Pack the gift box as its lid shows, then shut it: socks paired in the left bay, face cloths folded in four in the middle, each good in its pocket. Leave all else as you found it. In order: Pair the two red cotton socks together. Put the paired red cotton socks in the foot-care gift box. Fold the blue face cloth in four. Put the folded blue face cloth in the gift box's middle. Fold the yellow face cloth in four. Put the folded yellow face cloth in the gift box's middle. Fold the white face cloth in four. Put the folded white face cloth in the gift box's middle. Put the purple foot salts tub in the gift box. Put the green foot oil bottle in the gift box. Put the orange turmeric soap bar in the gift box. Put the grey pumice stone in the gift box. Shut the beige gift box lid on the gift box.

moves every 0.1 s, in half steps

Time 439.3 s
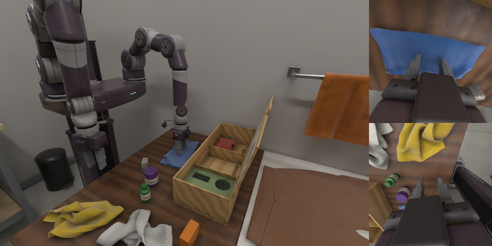C523 R419592379500600500403500525037e424465373 L493622449500600500458500409050e485495455

hold
hold
L498502501
L498506501
L498508501
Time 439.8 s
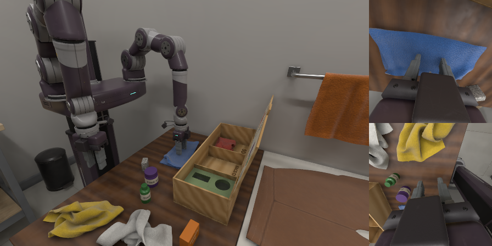C523 R419592379500600500403500525037e424465373 L493623448500600500458500409050e485496454

L498510501
L497510504
L499510503
L499510503
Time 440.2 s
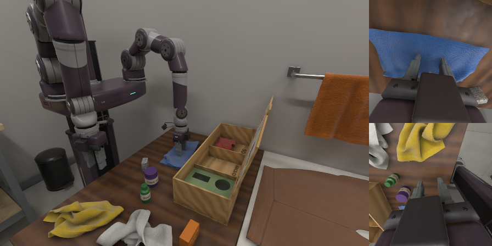C523 R418592379500600500403500525037e425465373 L492625448500600500458500409050e485498454

L499498503
hold
hold
L498500501
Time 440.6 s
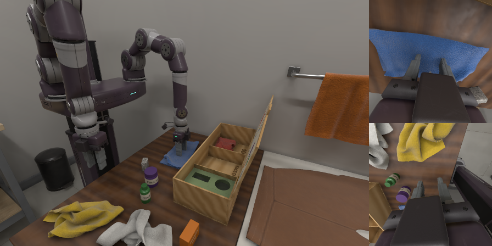C523 R419592379500600500403500525037e425466373 L492624448500600500458500409050e485497454

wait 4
L499502503
hold
L498502501
hold
hold
L499502503500500500490
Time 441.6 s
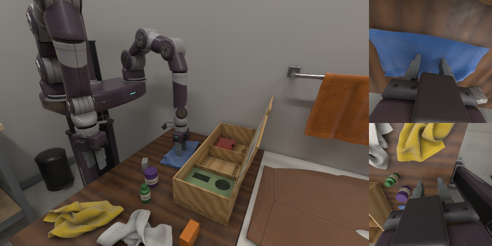C523 R419592379500600500403500525037e425465373 L492624448500600500458500409049e485498454

L499502503500500500490
hold
L498502501
L498502501500500500490
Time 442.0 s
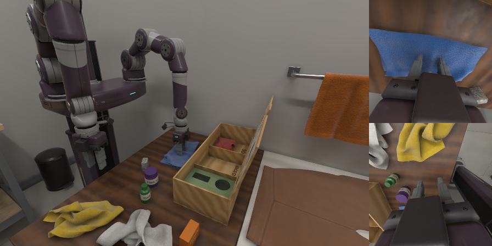C523 R419592379500600500403500525037e425465373 L492624448500600500458500409032e485498454

L498502501500500500490
L499504503500500500492
hold
L499502503500500500490
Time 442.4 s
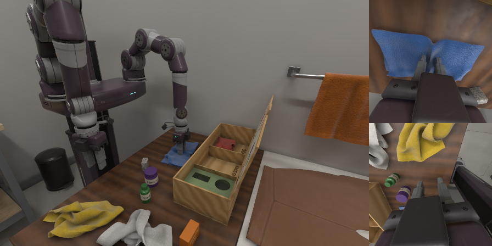C523 R418592379500600500403500525037e425465373 L492624448500600500458500409016e485498454

L498502501500500500490
L498502501500500500493
hold
L499504503500500500495
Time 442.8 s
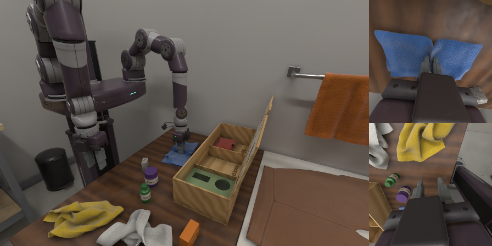C523 R419592379500600500403500525037e425465373 L492624448500600500458500409007e485497454

L499504503500500500495
hold
hold
L498502501
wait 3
L498494501
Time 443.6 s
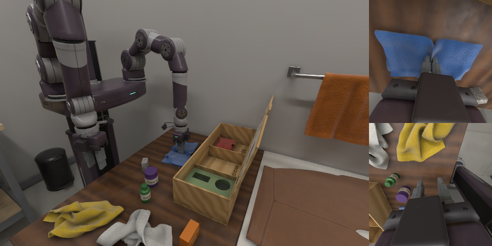C523 R419592379500600500403500525037e425465373 L492624448500600500458500409006e485497454

L498482501
L498470501
L500460500500500500490
L497458504
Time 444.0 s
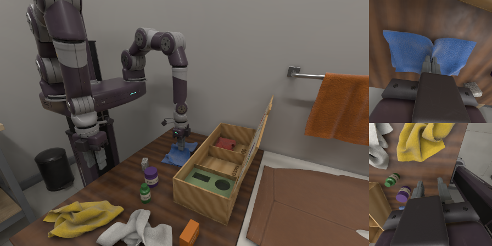C523 R419592379500600500403500525037e424465373 L493618448500600500458500409005e485492454

L497460504
L499468503
L497478504
hold
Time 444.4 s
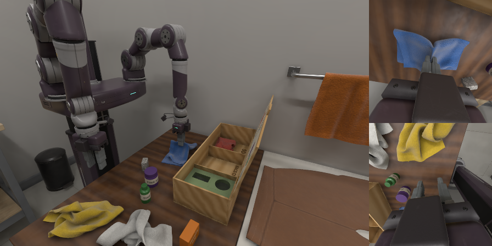C523 R419592379500600500403500525037e424465373 L492612448500600500458500409005e485485454

L498496501
hold
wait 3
L499498503
L500500504
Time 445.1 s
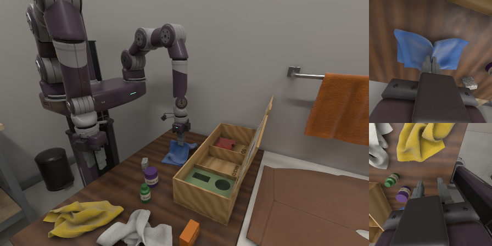C523 R419592379500600500403500525037e424465373 L493612448500600500458500409005e485485454

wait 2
L498498501
hold
L498502501
L498512501
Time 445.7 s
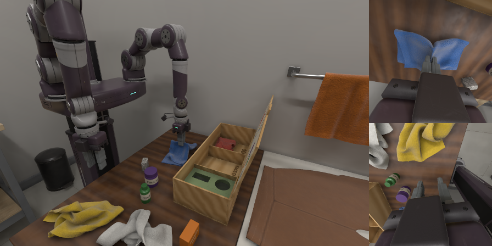C523 R419592379500600500403500525037e424465373 L493612448500600500458500409005e485485454

L498522501
L498528501
L498532501
L498534501497500499500
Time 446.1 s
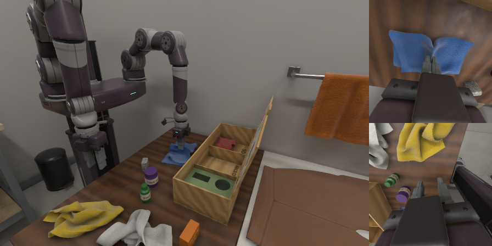C523 R419592379500600500403500525037e424465373 L492618448500600500458500409005e485491453

L499530498
L500522500
L498512501
L498504501
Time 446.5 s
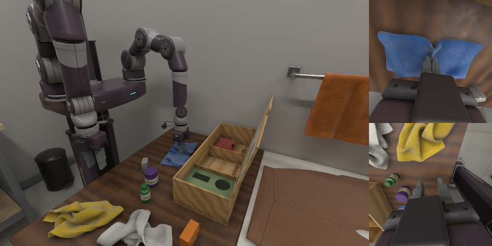C523 R419592379500600500403500525037e424465373 L492623448500600499458499409005e485496454

hold
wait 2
L501502502
L501504502
L499504503
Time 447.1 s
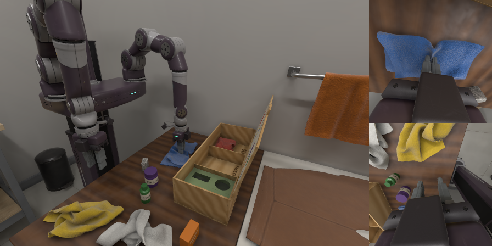C523 R419592379500600500403500525037e425465373 L492624448500600499458499409005e485497454

L498504501
L498506501
hold
L499498503
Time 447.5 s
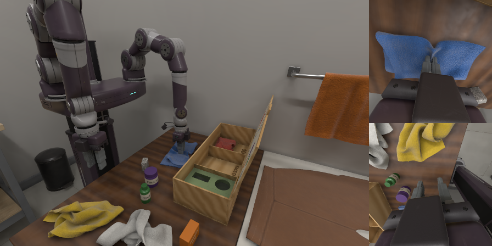C523 R419592379500600500403500525037e425465373 L492624448500600499458500409005e485497454

hold
hold
hold
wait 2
L498500501500500500510
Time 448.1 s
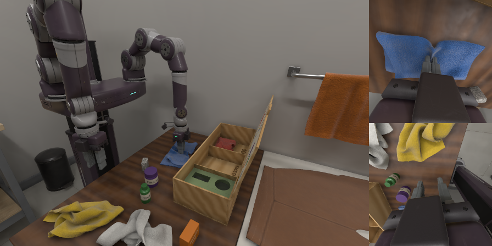C523 R419592379500600500403500525037e424465373 L492624448500600499458499409006e485497454

L498502501500500500508
L499500503500500500507
hold
L498500501500500500509
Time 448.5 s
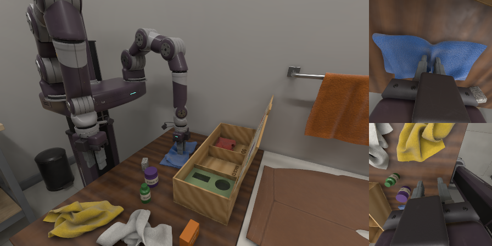C523 R419592379500600500403500525037e425465373 L492624448500600500458500409029e485497454

hold
L498500501500500500509
hold
L499502503500500500509
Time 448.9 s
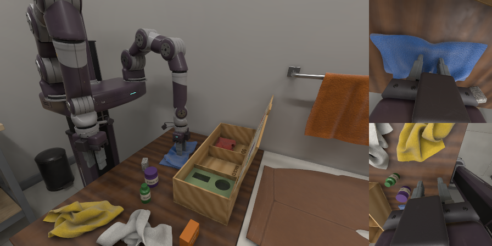C523 R419592379500600500403500525037e425465373 L492624448500600500458500409046e485497454

hold
L499500503500500500509
hold
L499500503500500500509
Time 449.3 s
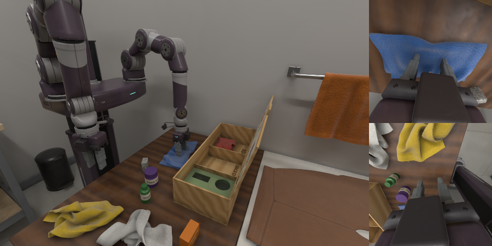C523 R419592379500600500403500525037e425465373 L492624448500600500458500409055e485497454

hold
L498502501
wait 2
L501492502
L501482502
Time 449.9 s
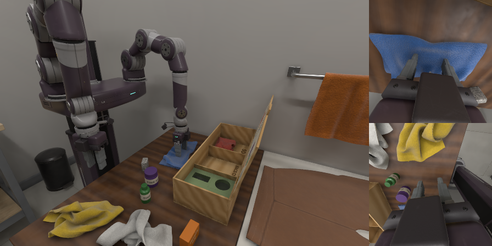C523 R419592379500600500403500525037e425465373 L493624448500600500458500409063e485497454

L503472501
L506468499
L517474493
L526484489
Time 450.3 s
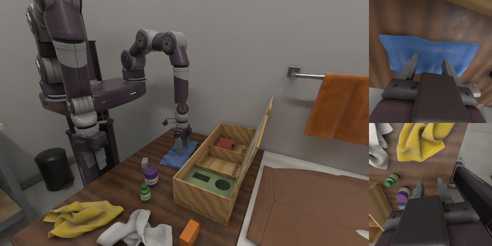C523 R418592379500600500403500525037e424465373 L495618447500600500458500409064e487491453

L525494491
L518498495
L510498497499500498500
hold
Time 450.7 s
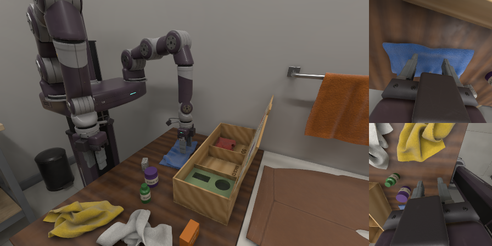C523 R419592379500600500403500525037e424465373 L499618446500600499458499409064e491491452

hold
hold
hold
hold
L499510503500498500500
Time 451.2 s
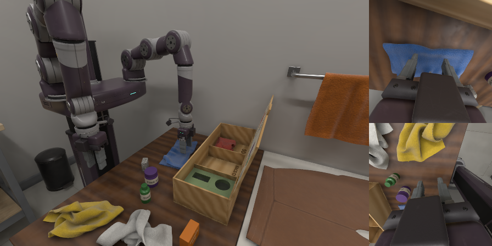C523 R419592379500600500403500525037e424465373 L499618446500600499458500409064e490491452

L499520503500496500500
L498526505500496500500
L498522505500496500500
L499514503
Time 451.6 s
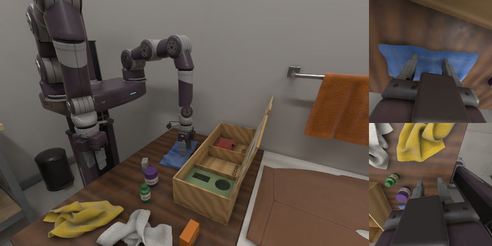C523 R419592379500600500403500525037e424465373 L499622446500600500460500408064e491495451

L498504501
hold
hold
hold
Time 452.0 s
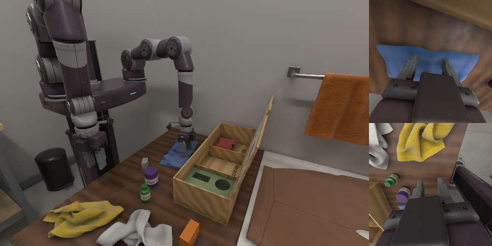C523 R419592379500600500403500525037e424465373 L499623446500600500461500408064e491496451

L499502503
L499506503
L498506501
L496506502
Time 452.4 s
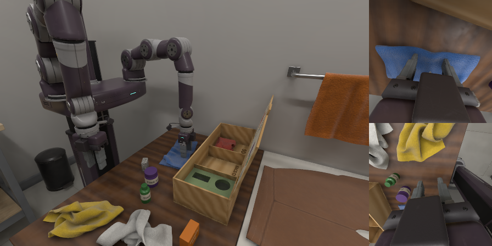C523 R419592379500600500403500525037e424465373 L499624446500600500461500408064e491497451

L496508502
L499508503
L499498503
hold
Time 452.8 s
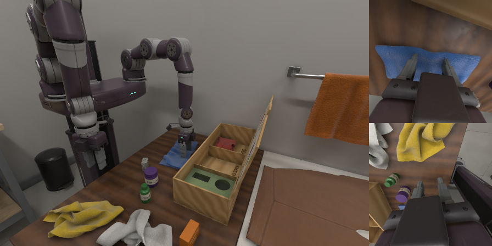C523 R418592379500600500403500525037e425466373 L499624446500600500461500408064e491497452

hold
hold
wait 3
L496502502
hold
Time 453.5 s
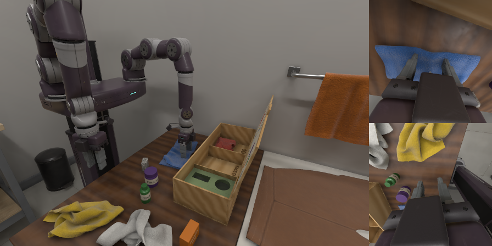C523 R419592379500600500403500525037e424465373 L499624446500600500461500408064e491497452

L499502503
L499504503
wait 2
L497502504500500500490
hold
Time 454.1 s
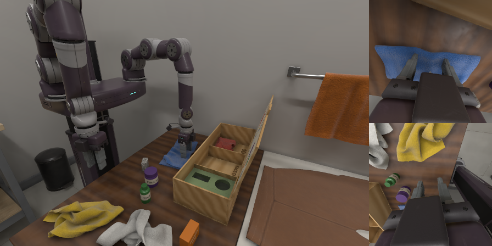C523 R419592379500600500403500525037e425465373 L499624446500600500461500408057e491498452

L498504501
L498504501
L499504503500500500490
L499504503500500500490
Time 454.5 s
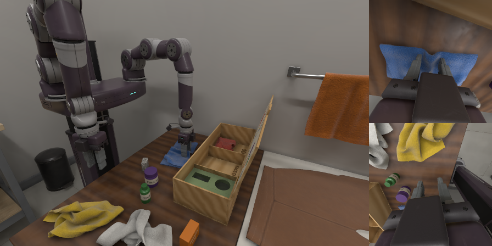C523 R418592379500600500403500525037e425465373 L499625446500600500461500408045e491498451

L498502501500500500490
L498504501500500500490
L499504503500500500490
L499504503500500500490
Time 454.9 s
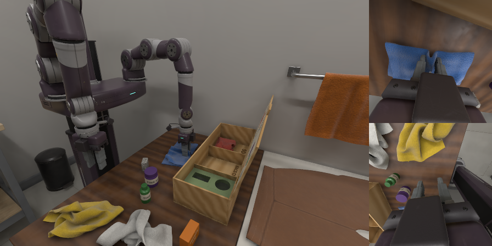C523 R419592379500600500403500525037e425465373 L499625446500600500461500408026e491498451

L499504503500500500490
L499504503500500500490
L497504504500500500491
hold
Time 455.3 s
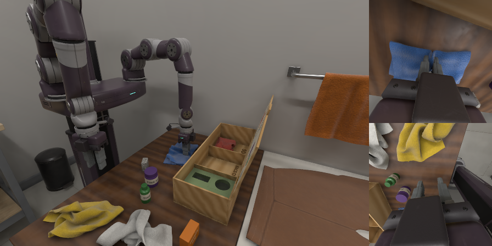C523 R419592379500600500403500525037e425465373 L499624446500600500461500408012e491498451

L498504501500500500494
L498504501500500500494
L499504503500500500495
L497504504500500500495
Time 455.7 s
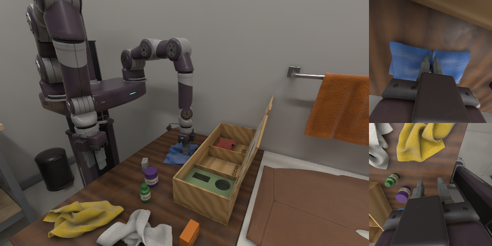C523 R418592379500600500403500525037e425465373 L499624446500600500461500408010e491498451

L496504502500500500495
hold
L499504503
hold
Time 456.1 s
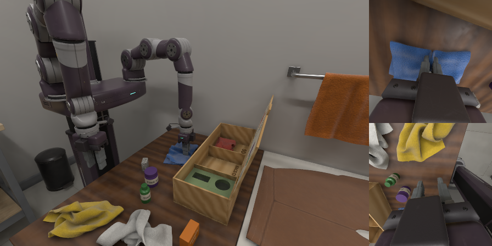C523 R419592379500600500403500525037e425465373 L499624446501600500461500408010e491498451

hold
hold
hold
L497490504
L496474505
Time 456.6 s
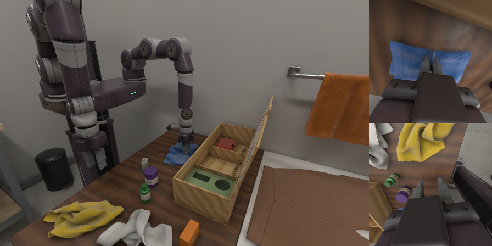C523 R419592379500600500403500525037e425465373 L499624446500600500461500408010e491497452

L496466502
L495466503
L495466503499500503500
L496466502
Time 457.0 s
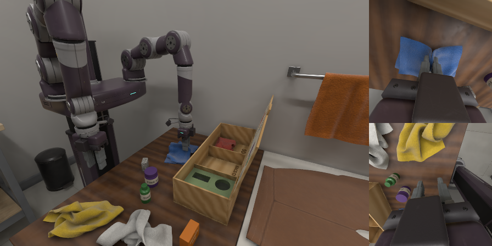C523 R419592379500600500403500525037e424465373 L499617446500600499461499408010e490490452

L498456501
L498444501
Re500500500 L496436502e480442508
L497434499e474442511
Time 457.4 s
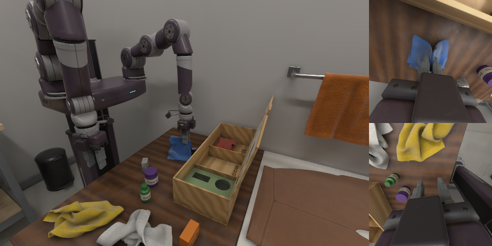C523 R419592379500600500403500525037e425465372 L499606445500600498461498408010e489480454

L495428503
L499422498502502499500
L497434495
L499434494
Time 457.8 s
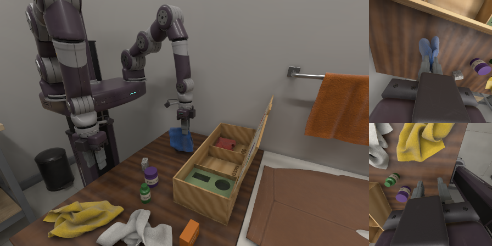C523 R418592379500600500403500525037e424465373 L498592445500600500460500408010e482467457

L499434494500502500500
L499434494500504500500
L497446495
L498460496501502502500
